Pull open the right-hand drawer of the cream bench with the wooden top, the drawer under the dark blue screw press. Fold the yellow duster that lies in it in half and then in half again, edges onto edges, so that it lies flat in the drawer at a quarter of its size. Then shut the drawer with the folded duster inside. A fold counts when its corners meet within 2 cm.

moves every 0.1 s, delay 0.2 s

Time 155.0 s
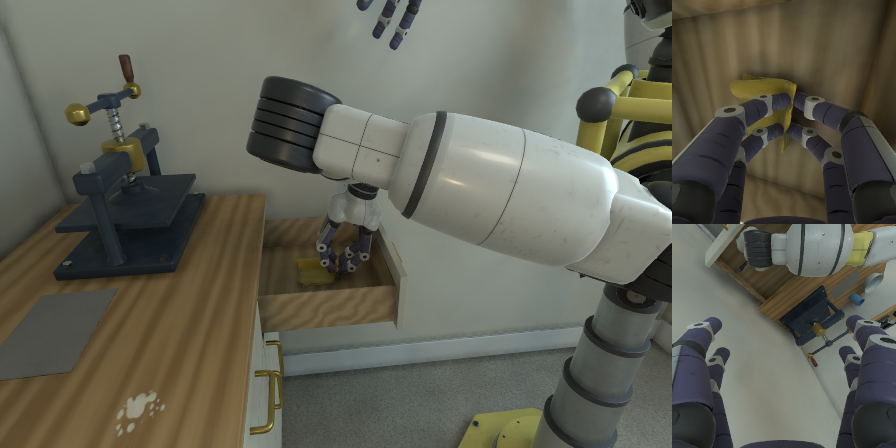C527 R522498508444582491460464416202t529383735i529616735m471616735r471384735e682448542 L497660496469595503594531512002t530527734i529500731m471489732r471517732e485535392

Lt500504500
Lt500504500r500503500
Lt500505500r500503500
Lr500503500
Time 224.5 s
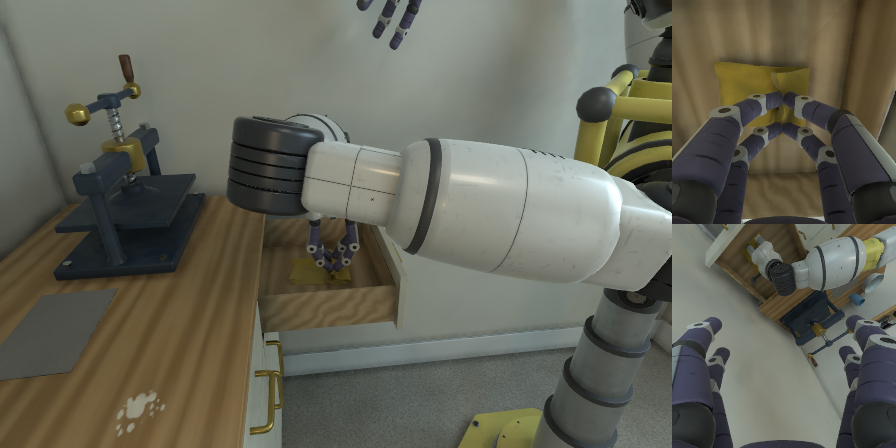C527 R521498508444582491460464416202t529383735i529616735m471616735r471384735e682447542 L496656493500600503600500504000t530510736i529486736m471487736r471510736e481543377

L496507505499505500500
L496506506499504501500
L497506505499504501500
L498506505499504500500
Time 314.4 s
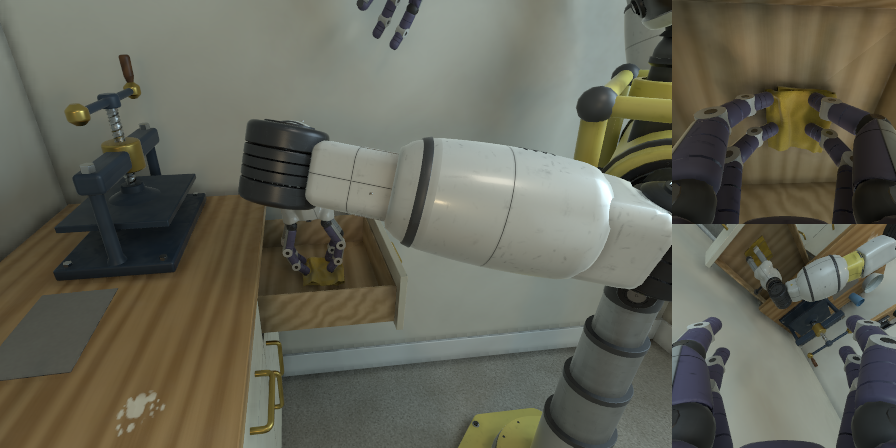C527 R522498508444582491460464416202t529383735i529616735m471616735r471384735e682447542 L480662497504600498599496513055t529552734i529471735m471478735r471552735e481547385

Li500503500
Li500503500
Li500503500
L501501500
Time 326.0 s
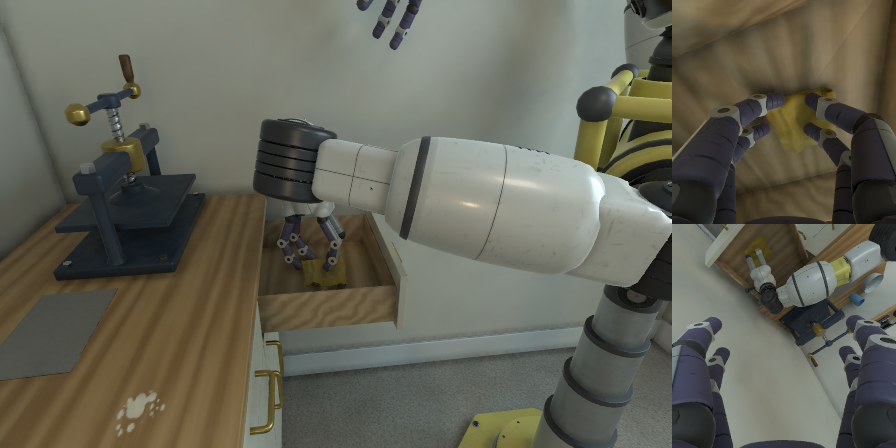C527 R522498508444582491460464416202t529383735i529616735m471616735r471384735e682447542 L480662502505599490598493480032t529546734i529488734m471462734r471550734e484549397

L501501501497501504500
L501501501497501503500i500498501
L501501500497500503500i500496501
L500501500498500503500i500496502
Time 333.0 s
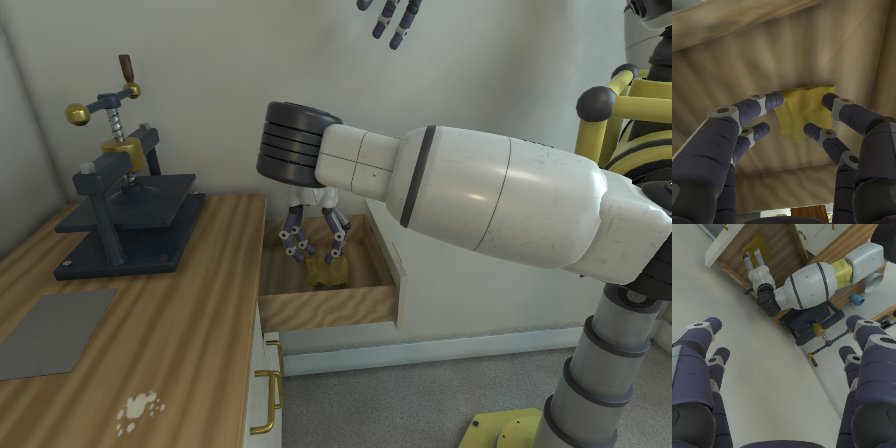C527 R522498508444582491460463416202t529383735i529616735m471616735r471384735e682447542 L481655502500599487599498488063t529575735i529487735m471462734r471550734e485543397

L505499492503497500500
L505500491503497499500
L505501491502497499500
L505500491502496499500
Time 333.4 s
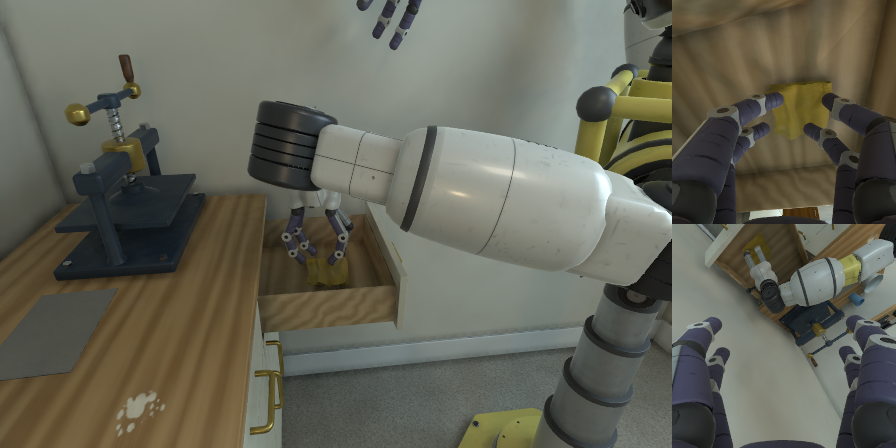C527 R522498508444582491460463416202t529383735i529616735m471616735r471384735e682447542 L484655498500600491600500493063t529575735i529487735m471462734r471550734e483542391

L505499492503496500500
L505500491503497500500
L505501491503497499500
L505501491502497499500
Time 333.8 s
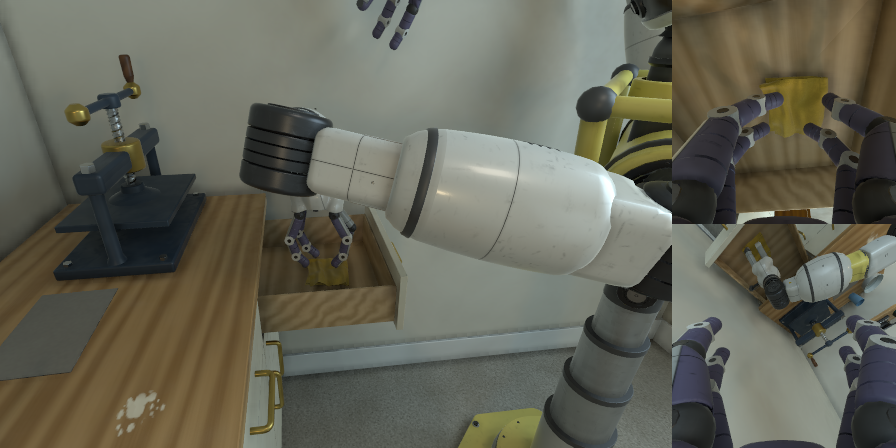C527 R522498508444582491460463416202t529383735i529616735m471616735r471384735e682447542 L486655495499600496600501499063t529575735i529487735m471462734r471550734e482541384

L504500492502497500500
L504500493502497500500
L502500496
hold
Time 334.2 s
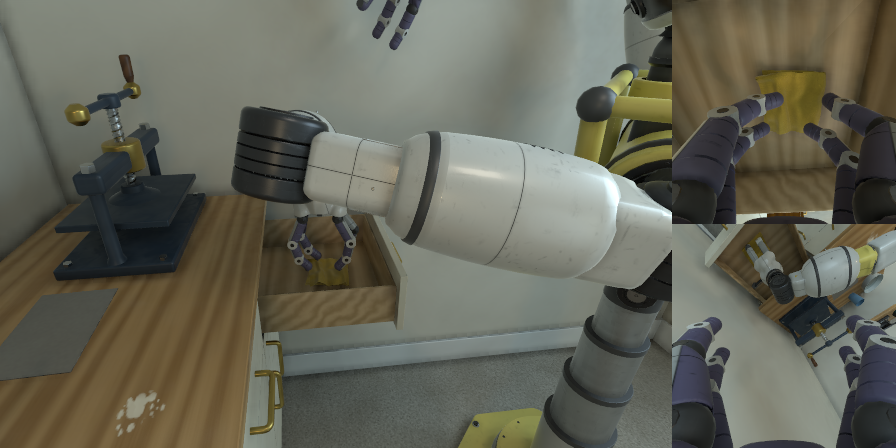C527 R522498508444582491460463416202t529383735i529616735m471616735r471384735e682447542 L488655491499600500600501503063t529575735i529487735m471462734r471550734e481541378

hold
hold
L499500503499501500500
L497501506497502500500
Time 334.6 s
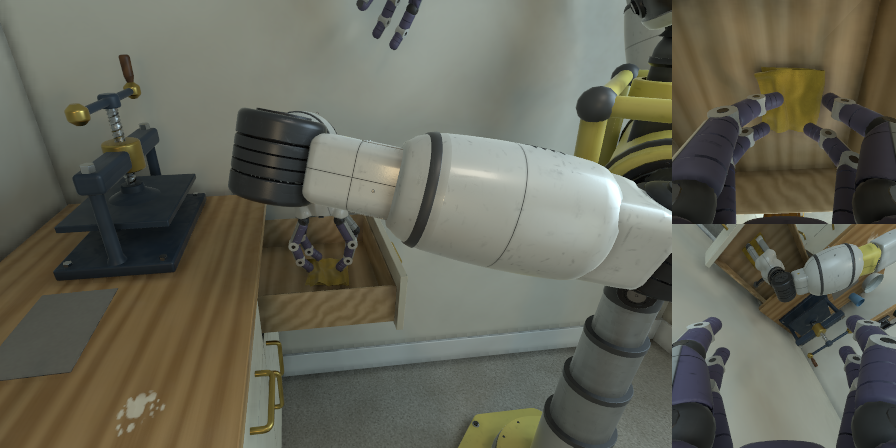C527 R522498508444582491460464416202t529383735i529616735m471616735r471384735e682447542 L488655491500600500600500504063t529575735i529487735m471462734r471550734e481541377

L495502509496503499500e504499520
L494502510495503500500
L494501511495503500500
L494502511495503501500
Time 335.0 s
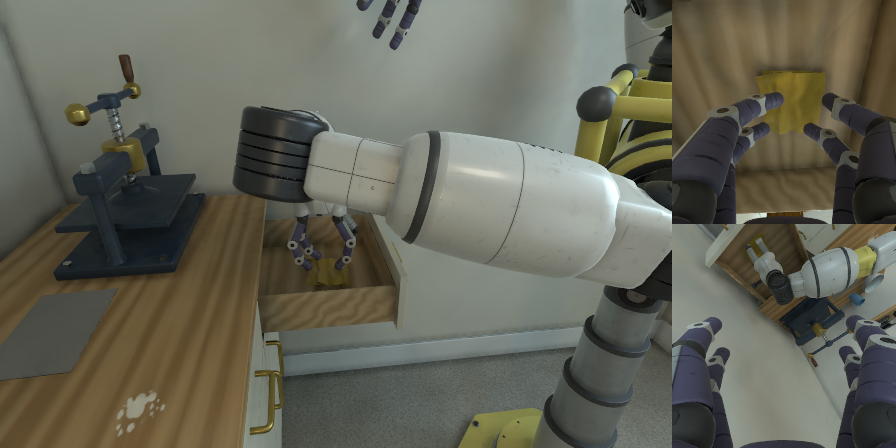C527 R522498508444582491460464416202t529383735i529616735m471616735r471384735e682447542 L487656494501600496600499501063t529575735i529487735m471462734r471550734e482541385

L494502511496503501500
L495502511495503501500
L495501511495503500500
L495501511495503500500
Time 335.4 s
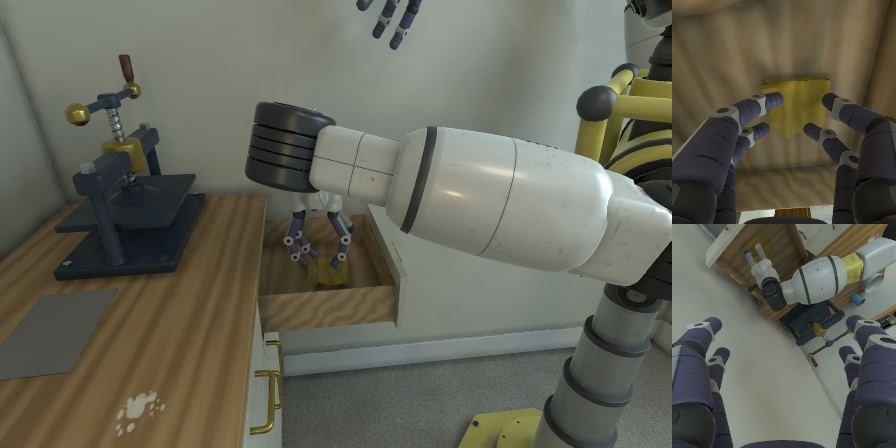C527 R521498508444582491460464416202t529383735i529616735m471616735r471384735e682447542 L484656498501599488600499496063t529575735i529487735m471462734r471550734e484543395

L494502510496503501500
L495503510496503501500
L497505508497502501500
L498507505498501501500
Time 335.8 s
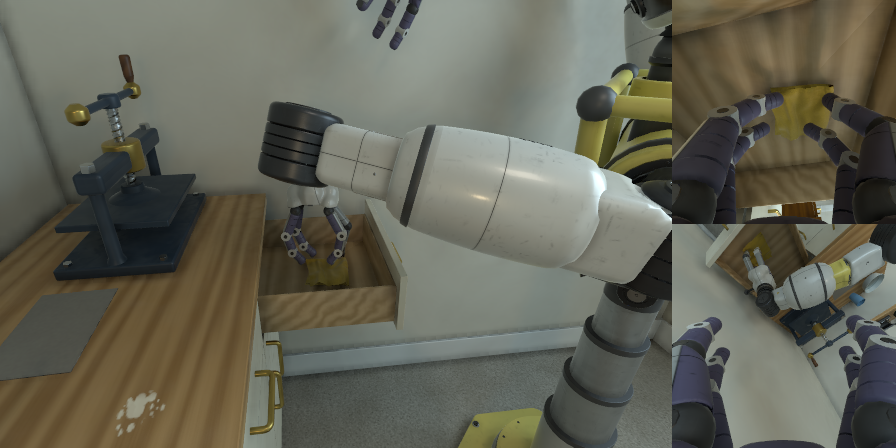C527 R522498508444582491460464416202t529383735i529616735m471616735r471384735e682447542 L481657502501598481600497491063t529575735i529487735m471462734r471550734e488545405

L498508501
L499507499
L500506499
L500505500
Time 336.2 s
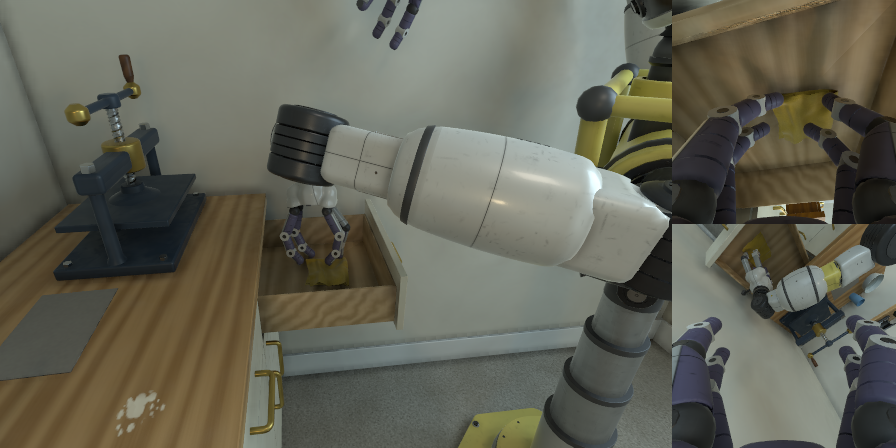C527 R522498508444582491460464416202t529383735i529616735m471616735r471384735e682447542 L481660503501598479600497491063t529575735i529487735m471462734r471550734e489547408

L500504500
L500504500
hold
hold
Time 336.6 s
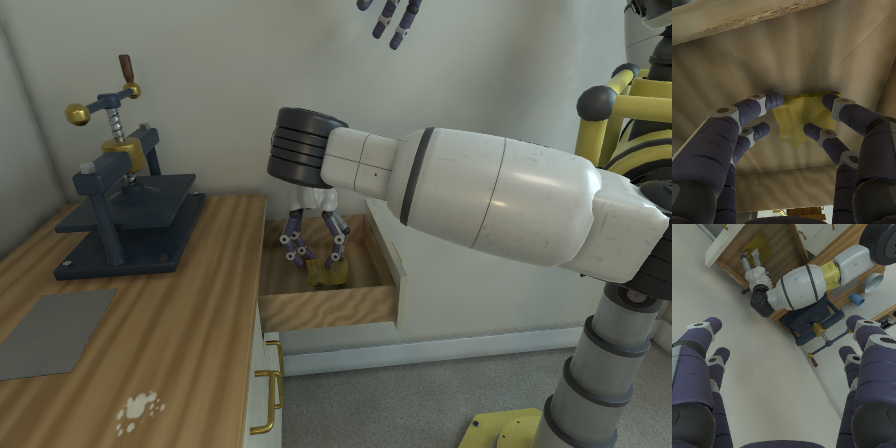C527 R522498508444582491460464416202t529383735i529616735m471616735r471384735e682447542 L481661503500598479600498491063t529575735i529487734m471462734r471550734e488547407

hold
Lt500507499
hold
hold
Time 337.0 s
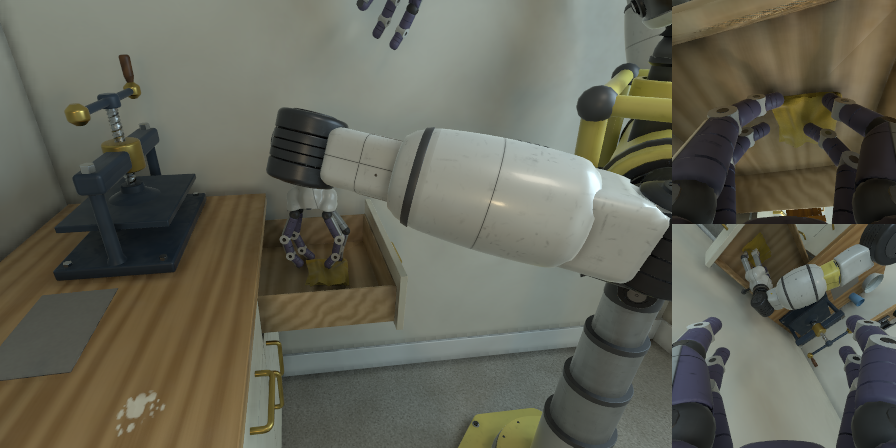C527 R522498508444582491460464416202t529383735i529616735m471616735r471384735e682447542 L481661503500598479600498491064t529577734i529487734m471462734r471550734e488547407

Lt500503500
hold
hold
Lt500502500
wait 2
L501501500
L501499500
L500497500t500501501
L500495500
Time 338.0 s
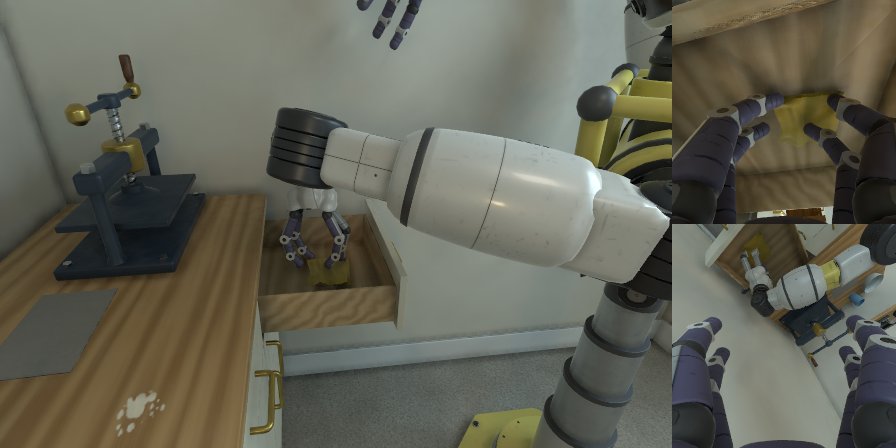C527 R522498508444582491460464416202t529383735i529616735m471616735r471384735e682447542 L481661503500598479600498491071t529584734i529487734m471462734r471550734e488547407

L500492500t500501501
L500490500t500503500
L500489500t500503500
L500490500
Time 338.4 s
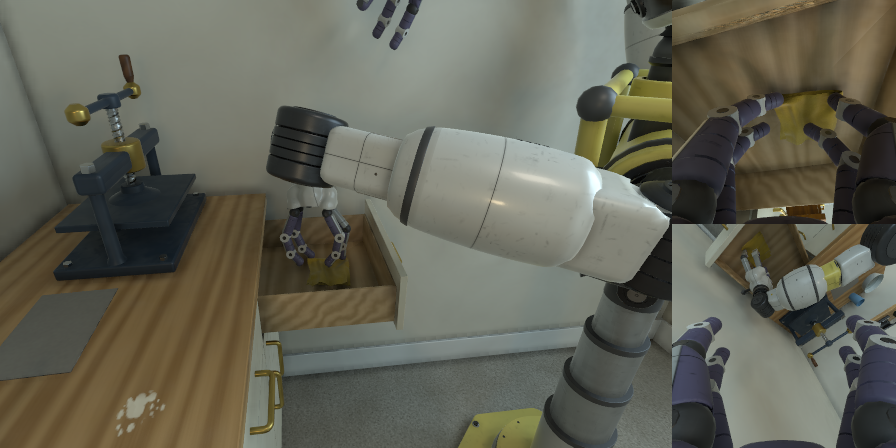C527 R522498508444582491460464416202t529383735i529616735m471616735r471384735e682447542 L481658503500598479600498491074t529586735i529486735m471462734r471550734e488546407

L500494500
hold
hold
Lt500491501i500499501m500502501r500505501
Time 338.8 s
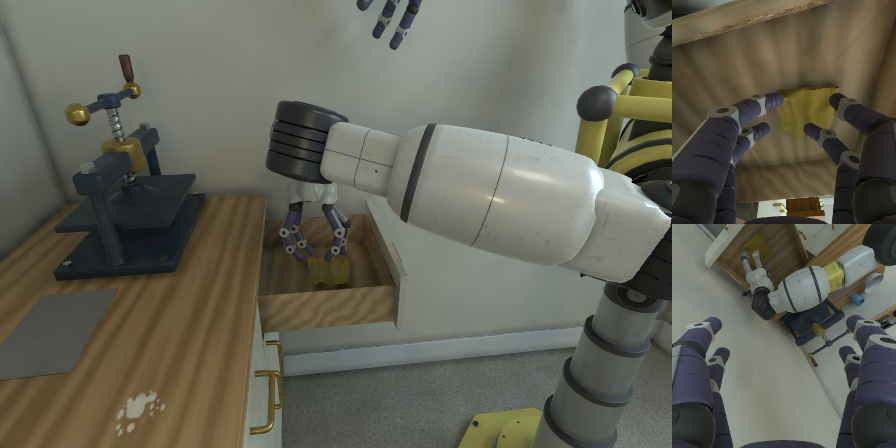C527 R522498508444582491460464416202t529383735i529616735m471616735r471384735e682447542 L481655503500598479600498491076t529588735i529486735m471462734r471550734e488545407

Li500500501
Lt500491501i500501500r500505501
Lt500493500m500502501r500506501
Lm500502500
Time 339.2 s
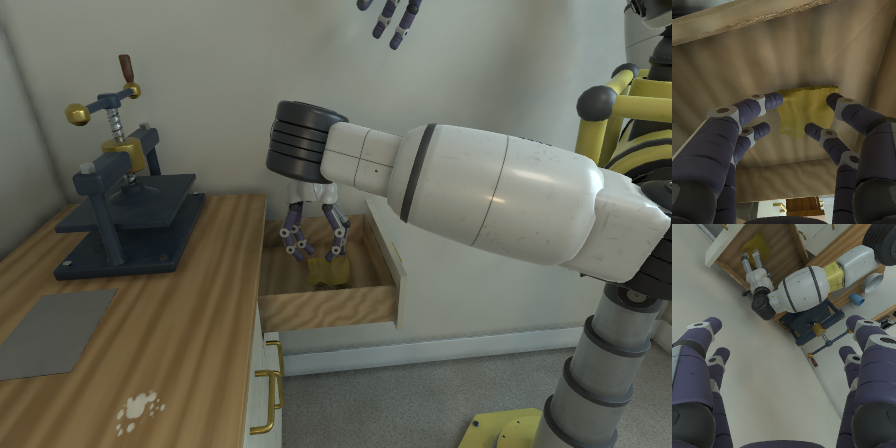C527 R522498508444582491460464416202t529383735i529616735m471616735r471384735e682447542 L481656503500598479600498491067t529579736i529486735m471463735r471554735e488545407

Lt500496499m500503500r500504500
Lt500496499m500503500r500503499
Lm500503500r500503499
Lt500498500m500503500r500504500
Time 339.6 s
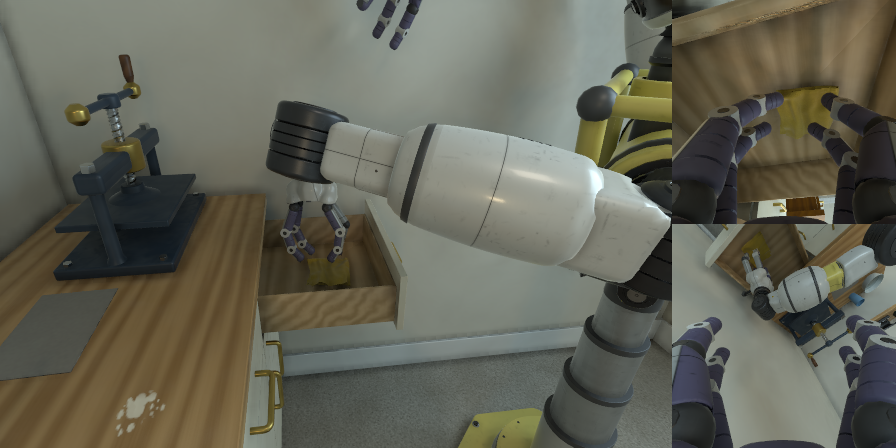C527 R522498508444582491460464416202t529383735i529616735m471616735r471384735e682447542 L481656503500598479600498491061t529573735i529487735m471465736r471559736e488545407

Lm500503500r500505500
Lt500499500m500503500
Lm500504500r500504500
L500500499m500504500r500504500
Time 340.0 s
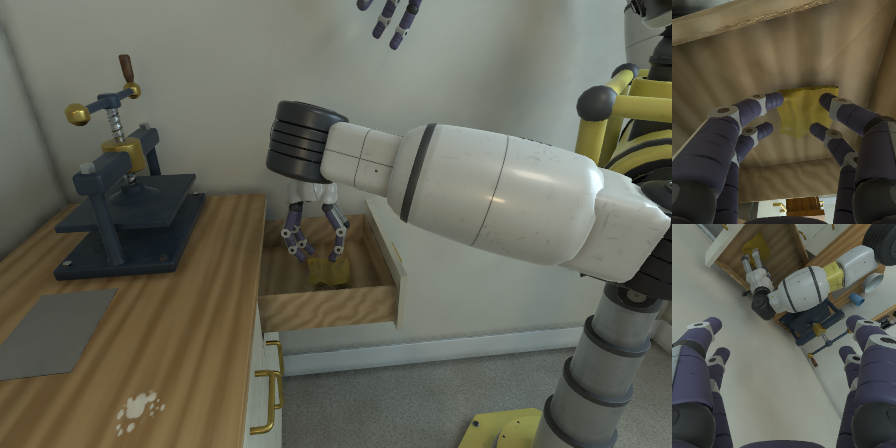C527 R522498508444582491460464416202t529383735i529616735m471616735r471384735e682447542 L481656503500598479600498491058t529570735i529487735m471469736r471564735e488545407

L503500494504500500500m500504500e495493486
L507500488508500500500m500504499r500503499e489491469
L510499481511500500500m500504499r500503499e484494453
L511498479513499499500e483496445
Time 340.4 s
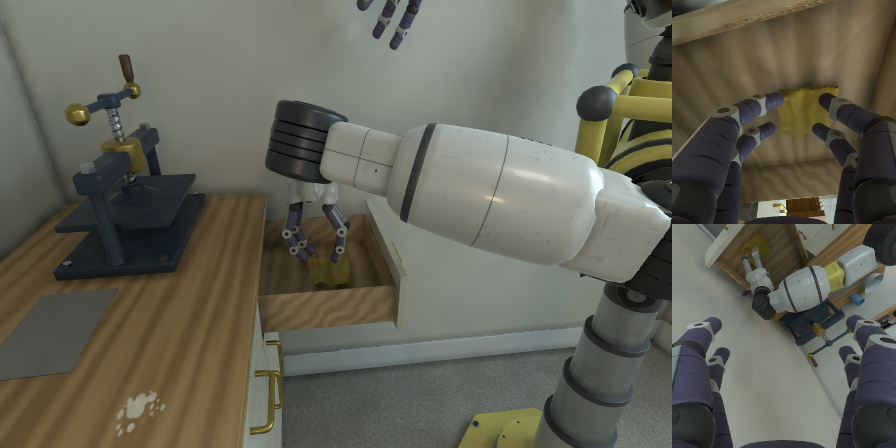C527 R521498508444582491460463416202t529383735i529616735m471616735r471384735e682448542 L482656502500598482600498491058t529570735i529487735m471473736r471567735e487542401

L512499479513499498500e485499443
L512499479513500497500
L511500481511500497500
L508499485509499498500
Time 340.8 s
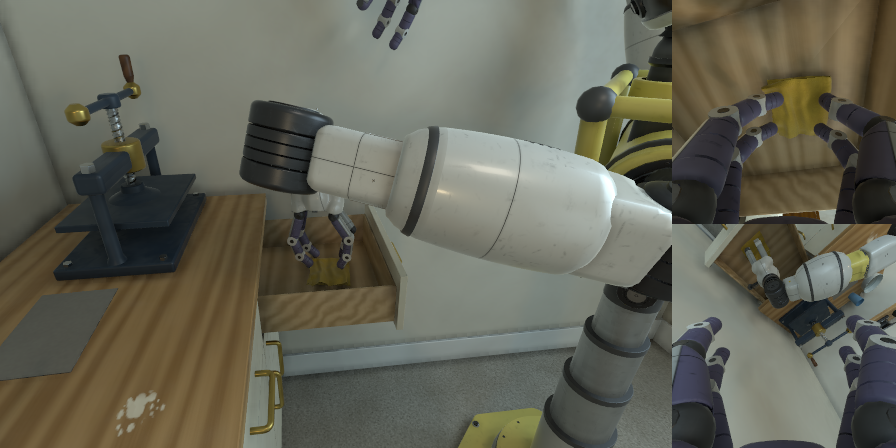C527 R522498508444582491460463416202t529383735i529616735m471616735r471384735e683448542 L487656494499600502600501491058t529570735i529487735m471476735r471570735e481541378

L505500492
L502500497
hold
hold
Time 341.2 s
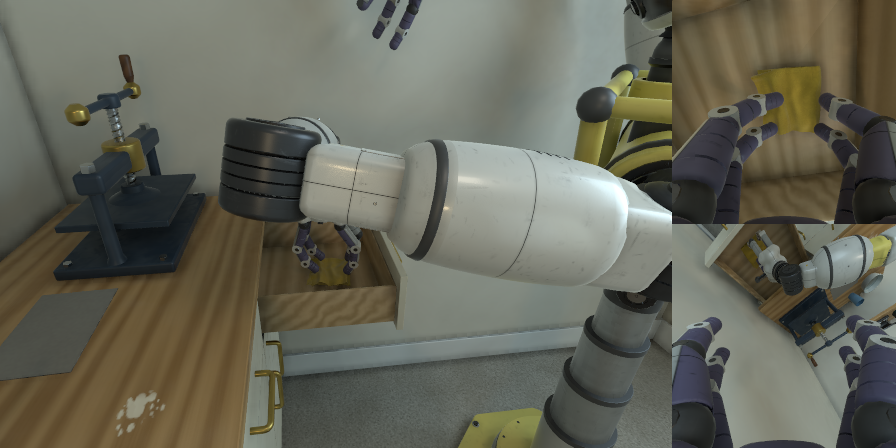C527 R522498508444582491460463416202t529383735i529616735m471616735r471384735e682448542 L490655490500599511600501492058t529570735i529487735m471477735r471570735e479542367

L500504500
L500508500500500500500
L499511500
L499510500500500501500
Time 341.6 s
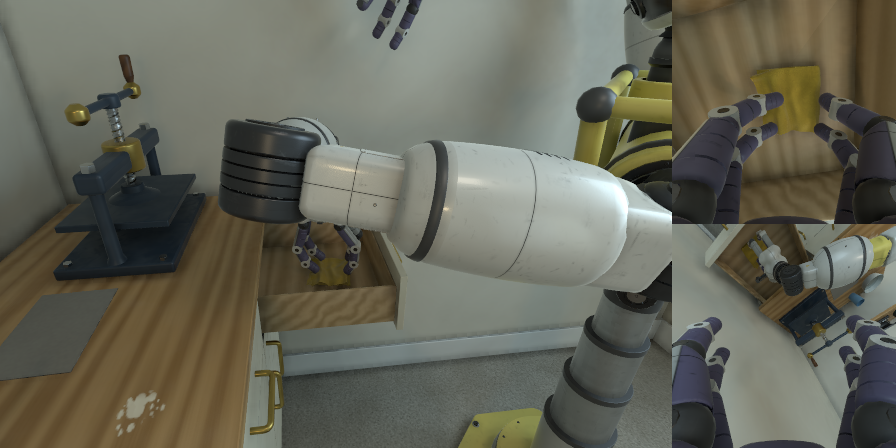C527 R522498508444582491460464416202t529383735i529616735m471616735r471384735e682448542 L490657490500599510600500492058t529570735i529487735m471477735r471570735e479543368

L499508499
L500506499
L500504500
L500504500
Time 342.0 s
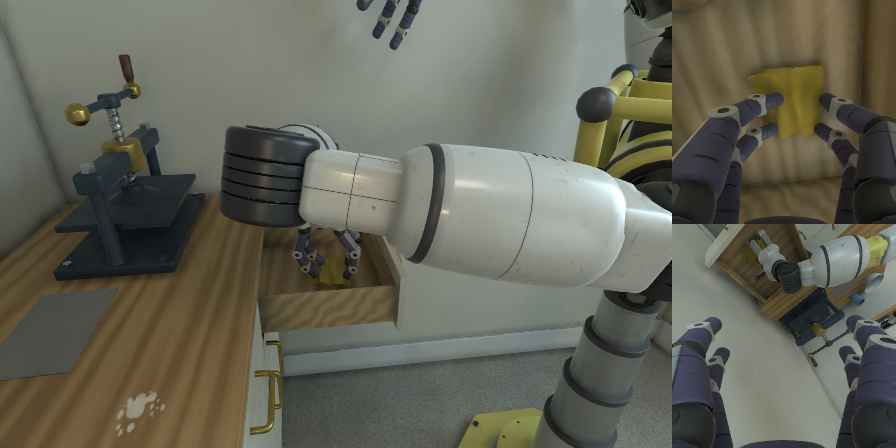C527 R522498508444582491460464416202t529383735i529616735m471616735r471384735e682448542 L489660490500600510600501492058t529570735i529487735m471477735r471570735e479545368

L500503500
L500503500
L500502500
hold
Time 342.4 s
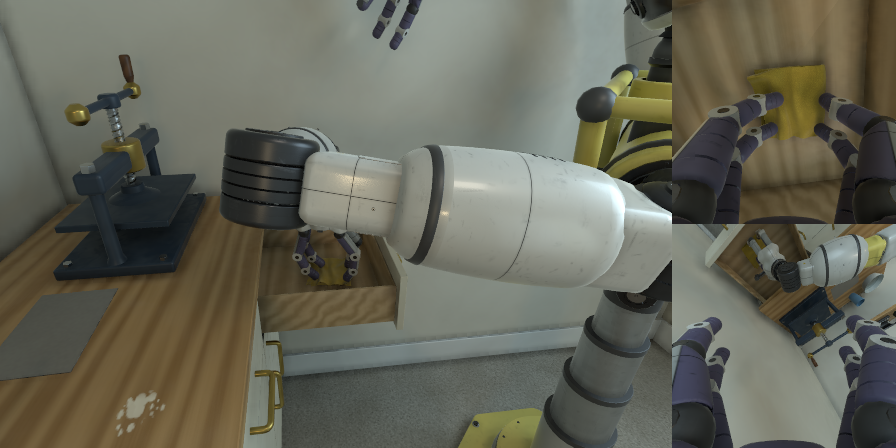C527 R522498508444582491460464416202t529383735i529616735m471616735r471384735e682448542 L489662490500600510600501492058t529570735i529487735m471477735r471570735e479545369

hold
Lm500498500
hold
L500502500501500500500
Lm500498500
Lm500497500
hold
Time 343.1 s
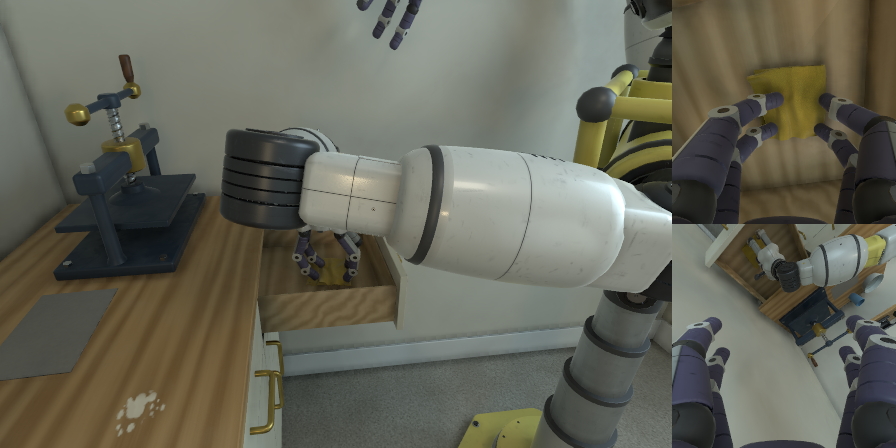C527 R522498508444582491460464416202t529383735i529616735m471616735r471384735e682448542 L489662490499599510600501492057t529570735i529487735m471476734r471570734e479546368

Lm500497500
Lm500496501
L500501500
Lm500496501
Lm500496501
hold
Lm500496501
hold
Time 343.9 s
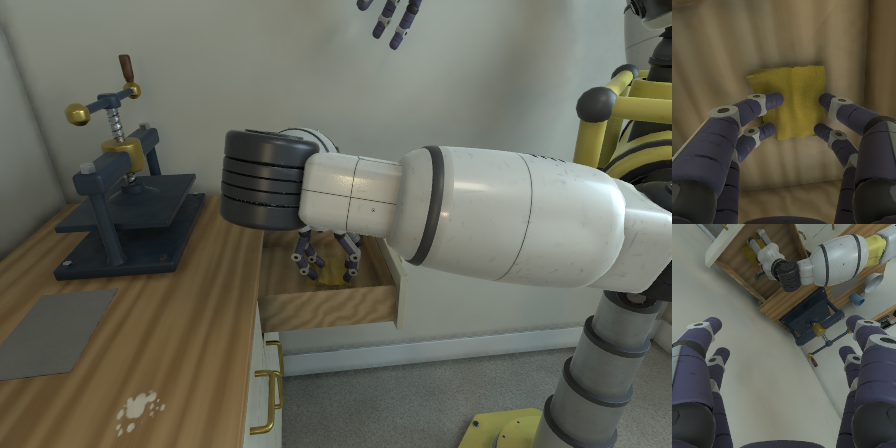C527 R522498508444582491460464416202t529383735i529616735m471616735r471384735e682448542 L489662490500599510600501492058t529570735i529487735m471472734r471569734e479546368

hold
hold
Lm500496501
hold
Lm500496500
hold
Lm500496501
Lm500495501
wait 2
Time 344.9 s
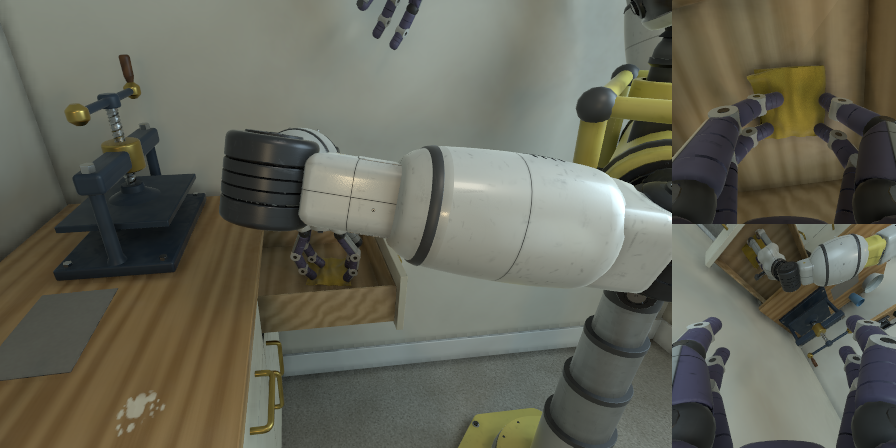C527 R522498508444582491460464416202t529383735i529616735m471616735r471384735e682448542 L489662490500599510600501492058t529570735i529487735m471467734r471569734e479546368

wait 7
L500499500
L500496500
L499492500
L500488500
L502487502499500500500m500499500
